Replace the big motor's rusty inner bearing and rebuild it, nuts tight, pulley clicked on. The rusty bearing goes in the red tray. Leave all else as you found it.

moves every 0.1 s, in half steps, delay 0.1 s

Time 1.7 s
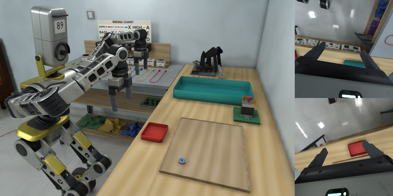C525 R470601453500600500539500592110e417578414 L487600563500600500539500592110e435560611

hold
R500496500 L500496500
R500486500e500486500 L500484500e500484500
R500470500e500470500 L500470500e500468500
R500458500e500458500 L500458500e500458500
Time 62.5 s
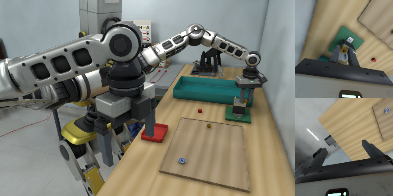C525 R488571340500600500566500575110e420539347 L617619489500600500400500508026e555541518

L500500500502620501500
L500500500500620500500e501510509
L500500500500620500500
L500500500500620500500
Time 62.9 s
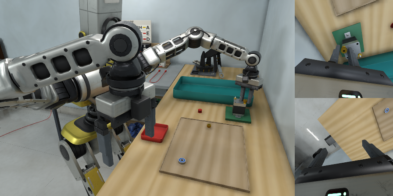C525 R488571340500600500566500575110e420539347 L617619489500600501445500583026e555544521

L500500500500620500500
L500500500500620500500
L500500500500620500500
L500500500500618500500
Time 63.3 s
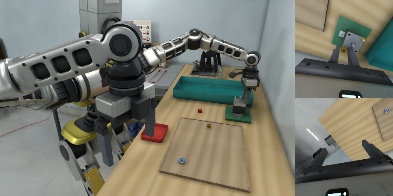C525 R488571340500600500566500575110e420539347 L617619489501600500542500591026e556548524

L500502500500618500500
L500502500500620500500
L500500500500620500500
L500500500501620498500
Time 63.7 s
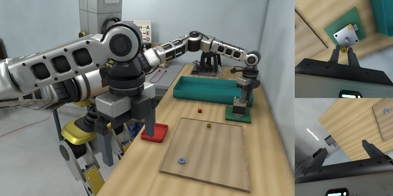C525 R488571340500600500566500575110e420539347 L617619489500600499597500525026e556550525

L500500500501620498500
L500500500500620500500
L500500500500620500500
L500500500500620500500
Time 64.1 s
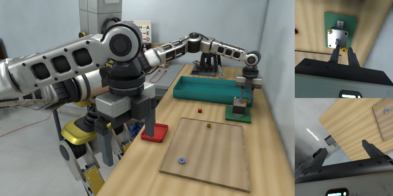C525 R488571340500600500566500575110e420539347 L617619489500600499586500449026e556552526

L500500500500620500500
L500500500500612500500
L500500500500570500500
hold
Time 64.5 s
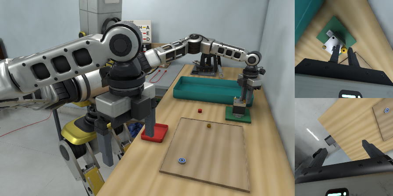C525 R488571340500600500566500575110e420539347 L617619489499600500515500401026e556553526

L500500500500504500500
hold
hold
L500500500500500500474
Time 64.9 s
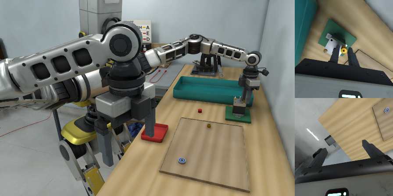C525 R488571340500600500566500575110e420539347 L617619489499600500504500400026e556553526

hold
hold
hold
L500500500500492500500
L500500500500450500500e498484495
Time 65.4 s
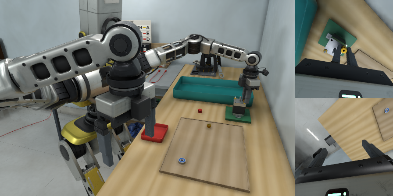C525 R488571340500600500566500575110e420539347 L617619489499600500504500400018e556553526

L500500500500404500500
L500500500500384500500
L500500500500382500500
L501500498500380500500
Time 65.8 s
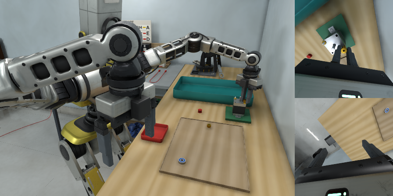C525 R488571340500600500566500575110e420538347 L617619489500600499568500426018e556550525

L501500498500380500500
L500500500500380500500
L500500500500380500500
L500500500500380500500
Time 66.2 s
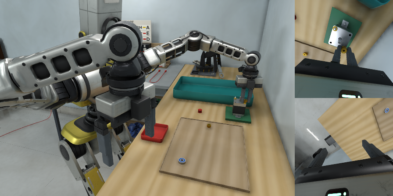C525 R488571340500600500566500575110e420538347 L617619489500600499600500496018e556549524

L500500500500380500500e499482487
L500500500500380500500
L500500500500380500500
L500500500500380500500
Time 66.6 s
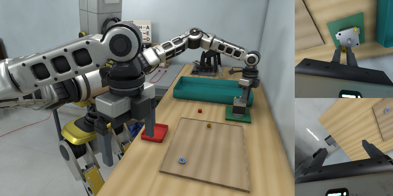C525 R488571340500600500566500575110e420539347 L617619489501600500566500576018e555545522

L500500500500380500500
L500500500500380500500
L500500500500380500500
L500500500500380500500
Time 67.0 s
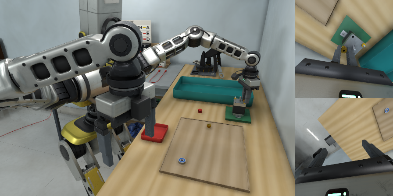C525 R488571340500600500566500575110e420539347 L617619489501600501471500596018e555542519

L500500500500380500500
L500500500500380500500
L500500500500380500500
L500500500500380500500e500496496
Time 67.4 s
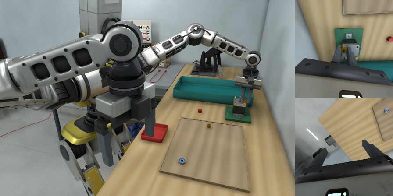C525 R488571340500600500566500575110e420539347 L617619489500600501407500537018e555539515

L500500500500388500500
L500498500500430500500
L500494500500476500500
L500494500
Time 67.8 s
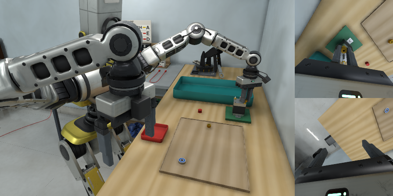C525 R488571340500600500566500575110e420538347 L617619489499600501404500473018e555539515

hold
L500500500500500500500
hold
L500498500
L500490500500504500500
L500480500500508500500
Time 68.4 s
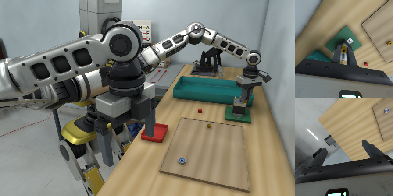C525 R488571340500600500566500575110e420538347 L617618489499600501404500473018e555538515

L494466504500510500500
L485458511500514500500
L465468529500514500500
L445488547500514500500
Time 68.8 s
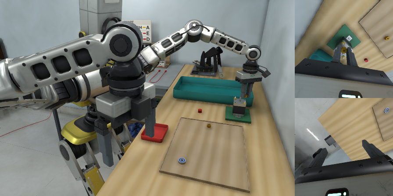C525 R488571340500600500566500575110e420538347 L616611490500600501402500480018e552536518

L426510561500514500500
L420526565500514500500
L418538564499514502500e445500577
L418546564501514503500e446494560
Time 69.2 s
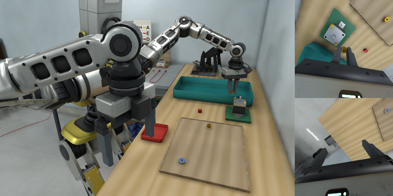C525 R488571340500600500566500575110e420538347 L601612502501600500400501491018e542533536

L421552563502516501500e449490546
L424558560500516500500e454490533
L430564556499514502500
L436568552502514501500
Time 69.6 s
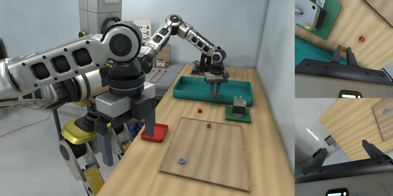C525 R488571340500600500566500575110e420539346 L584623515501600500400501503018e530531546

L449566540502514501500
L465558529500512500500
L481546516500510500500
L491532507500508500500
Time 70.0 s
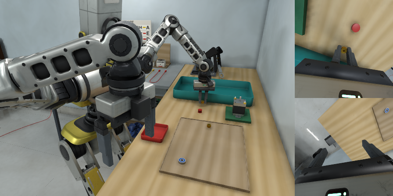C525 R488571340500600500566500575110e420539347 L573638524500600500401500513018e528532549

L497518503
hold
hold
L500500500500500500514
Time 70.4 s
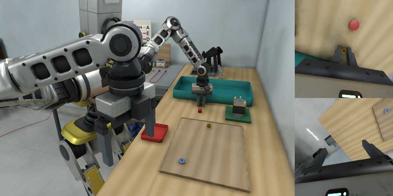C525 R488571340500600500566500575110e420539347 L572642525500600500401500516018e529534550

L500500500500500500507
hold
hold
hold
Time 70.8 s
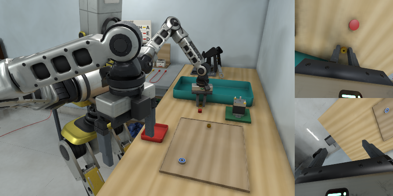C525 R488571340500600500566500575110e420539347 L572642525500600500401500516025e529534550

L500488500500502500500
L503472499500504500500
L509450495500506500500
L517432490500506500500
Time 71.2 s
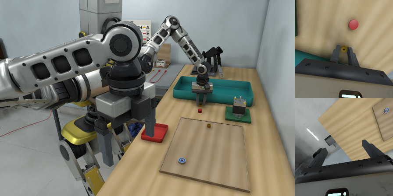C525 R488571340500600500566500575110e420539347 L572639525500600500402500518025e528533550

L536426480500506500500
L556428468500508500500
L568440460499508502500
L573450458501506503500e546522482
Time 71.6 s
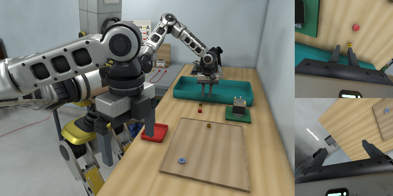C525 R488571340500600500566500575110e420539347 L581622519501600500403501524025e527532549

L579460454500506500500e556526473
L583470454500508500500e561532466
L583484454500508500500e563532456
L578496456501506498500e558524446
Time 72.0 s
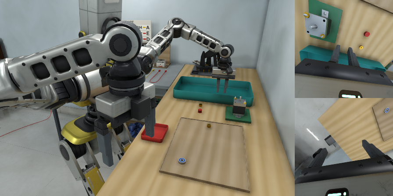C525 R488571340500600500566500575110e420538347 L596615511499600500404499528025e537536544

L560514464499506497500e546518450
L541528473499508497500
L523530486
L509526495499504497500
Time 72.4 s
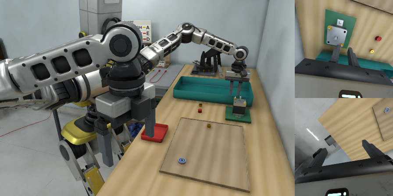C525 R488571340500600500566500575110e420539347 L609617504499600501405499533025e548541534

L501516498
L500506500500502500500
hold
L500500500
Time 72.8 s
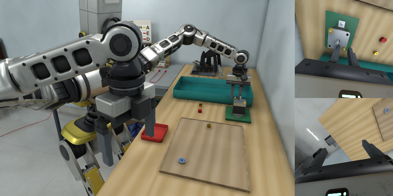C525 R488571340500600500566500575110e420539347 L610621503500600500406500535025e549542533

hold
hold
L500500500500500500475
hold
hold
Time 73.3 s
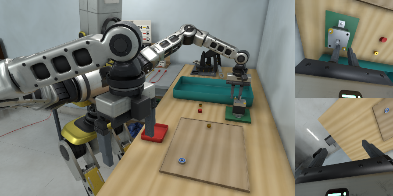C525 R488571340500600500566500575110e420539347 L610621503500600500406500535025e549542533

hold
L500498500
L500492500
L500484500
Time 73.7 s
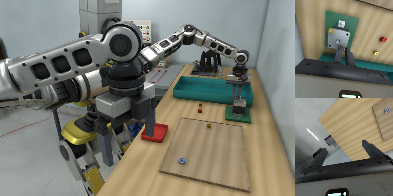C525 R488571340500600500566500575110e420539347 L610621503500600500406500535011e549542533

L500470500
L497460501
L488464513
L477478525
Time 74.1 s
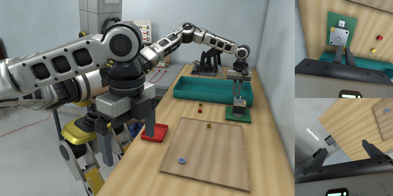C525 R488571340500600500566500575110e420539347 L610614503500600500406500535011e548540533

L467504540
L457530549e466512553
L454554550e467514549
L455568547e473510536
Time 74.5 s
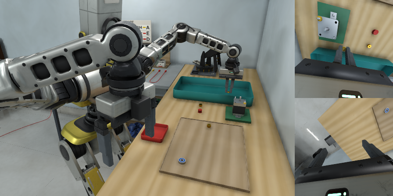C525 R488571340500600500566500575110e420539347 L602617512500600500406500535011e541541543

L465580540
L473582530
L484574519
L492562510
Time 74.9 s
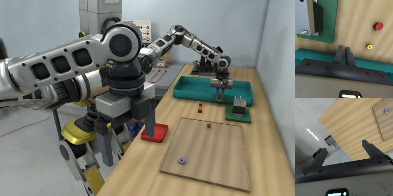C525 R488571340500600500566500575110e420539347 L595633520500600500406500535011e538545549

L499544504
L500528500
L500514500
L500506500
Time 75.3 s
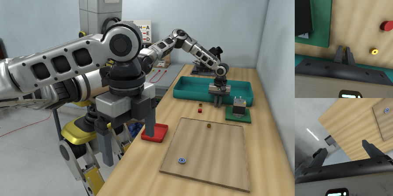C525 R488571340500600500566500575110e420538347 L594642521500600500406500535011e539550549

hold
hold
L500500500500500500514
L500500500500500500512
hold
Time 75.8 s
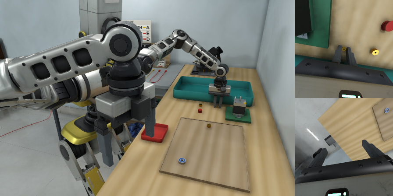C525 R488571340500600500566500575110e420538347 L594643521500600500406500535024e540550549

hold
L500496500
L500486500
L501470498
L506444491
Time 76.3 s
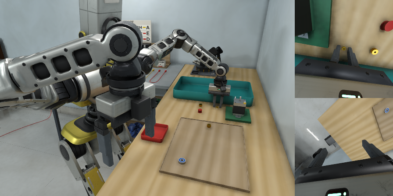C525 R488571340500600500566500575110e420538347 L594641521500600500406500535023e539550549

L511420483
L521410470e499470487
L530412456500498500500e512478477
L539422445e524488467
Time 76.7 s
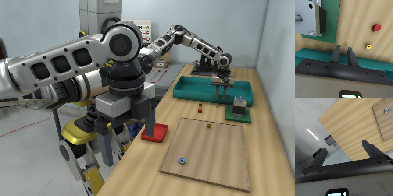C525 R488571340500600500566500575110e420538347 L598623516500600500406500535023e539542546

L548432435e535486449
L553450426e543480429
L556468419e548482413
L553492422e544492412
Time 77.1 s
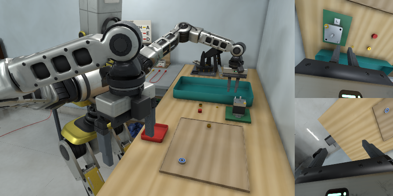C525 R488571340500600500566500575110e420538347 L607611504500600501406500534023e545540537

L546514432
L530536456
L516550481
L506546496
